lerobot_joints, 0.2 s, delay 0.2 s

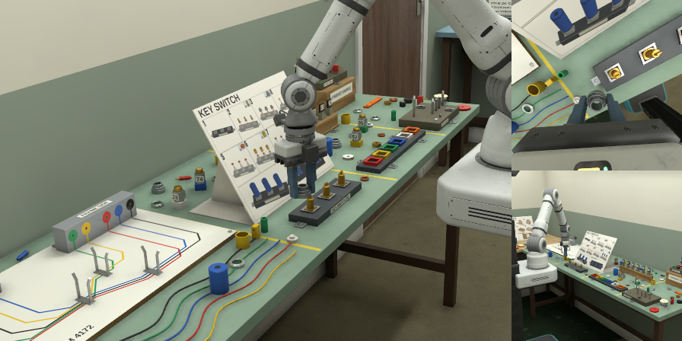R joints -39 32 115 0 33 60, 430 303 94, -1 0 -100, -37 -93 0, 36. Torso joints 518. Base. Camera -341 1507 683, 56 -75 -35, -81 -58 -6
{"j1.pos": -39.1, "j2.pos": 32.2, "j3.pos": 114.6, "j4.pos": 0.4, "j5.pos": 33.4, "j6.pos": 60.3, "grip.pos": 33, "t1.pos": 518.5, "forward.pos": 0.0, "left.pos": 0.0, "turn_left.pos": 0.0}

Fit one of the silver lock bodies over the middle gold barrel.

{"j1.pos": -26.0, "j2.pos": 28.1, "j3.pos": 123.1, "j4.pos": -0.4, "j5.pos": 29.3, "j6.pos": 47.9, "grip.pos": 25, "t1.pos": 518.5, "forward.pos": -0.1, "left.pos": 0.0, "turn_left.pos": 0.0}
